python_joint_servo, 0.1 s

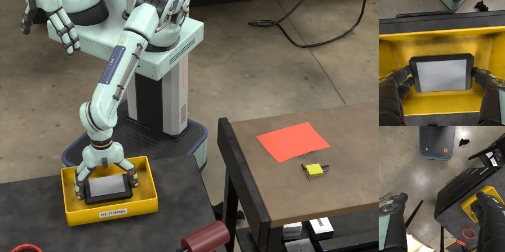R joints -40 39 5 71 -49 103 -75, 522 101 352, 0 0 -100, 0 100 0, 152, tips 0 -92 177, 15 90 178, -15 90 178. L joints 13 49 -3 69 -39 69 -69, 695 420 44, -1 0 -100, -71 71 0, 134, tips 0 80 177, 15 -77 178, -15 -77 178. Torso joints 479. Camera 1651 1277 1405, -64 -39 -66, -53 85 1
right.servo_j([-0.697, 0.672, 0.079, 1.232, -0.862, 1.800, -1.305])
right.gripper.move(0.152)
right.move_thumb(0.000, -0.092, 0.177)
right.move_index(0.015, 0.090, 0.178)
right.move_middle(-0.015, 0.090, 0.178)
left.servo_j([0.234, 0.860, -0.053, 1.199, -0.679, 1.205, -1.212])
left.gripper.move(0.134)
left.move_thumb(0.000, 0.080, 0.177)
left.move_index(0.015, -0.077, 0.178)
left.move_middle(-0.015, -0.077, 0.178)
torso.move(0.479)

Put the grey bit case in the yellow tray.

right.servo_j([-0.697, 0.672, 0.079, 1.234, -0.862, 1.799, -1.304])
left.servo_j([0.238, 0.869, -0.053, 1.205, -0.676, 1.183, -1.203])
left.gripper.move(0.119)
left.move_thumb(0.000, 0.051, 0.180)
left.move_index(0.015, -0.053, 0.181)
left.move_middle(-0.015, -0.052, 0.181)
